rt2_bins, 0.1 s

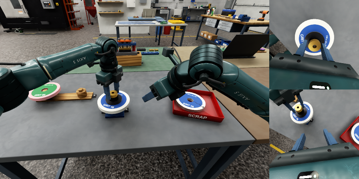R 453 -97 1044, 51 36 -78, 58 -82 0, 62. L 557 61 976, 0 0 -100, 80 -59 0, 47. Base. Head -4 36. Camera 117 -6 1314, 81 -6 -59, -7 -100 0

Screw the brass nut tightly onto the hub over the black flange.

0 128 128 128 128 128 128 110 128 128 128 128 127 172 145 128 128 128 128 128
